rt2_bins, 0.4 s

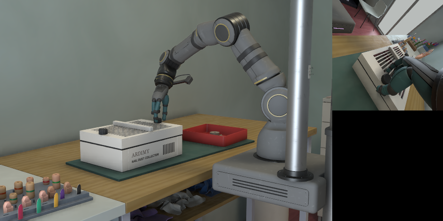R 460 69 121, 0 0 -100, -22 98 0, 28, tips 12 12 104, 12 69 105, 6 37 62. Base. Camera -517 1225 385, 63 -76 -15, -77 -63 -1

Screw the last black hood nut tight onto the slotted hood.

0 129 129 128 128 128 128 168 128 128 128 128 129 129 128 128 128 128 128 128
